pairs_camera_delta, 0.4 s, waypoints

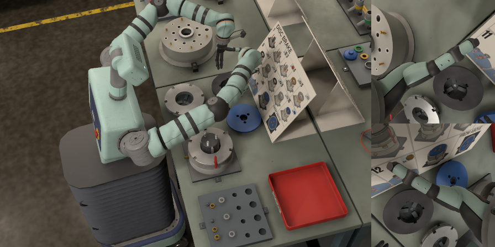R 213 -170 2061, -41 -2 91, 24 96 13, 72, tips 101 3 42, 20 92 103, 4 85 106. L 169 -253 2124, 13 98 13, 31 8 -95, 68, tips 101 -4 42, 17 -84 106, 4 -84 107. Base. Camera 2545, -7 -59 -80

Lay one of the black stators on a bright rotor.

R: grip=-1 thumb thumb_x=+0 thumb_y=+0 thumb_z=+1 index index_x=+0 index_y=+0 index_z=+0 middle middle_x=+0 middle_y=+0 middle_z=+0 | L: position x=+0 y=+0 z=+0 grip=+7 thumb thumb_x=+0 thumb_y=+0 thumb_z=+0 index index_x=+1 index_y=-7 index_z=-2 middle middle_x=+0 middle_y=-8 middle_z=-2 | base forward=+0 left=+0 turn_left=+0.0
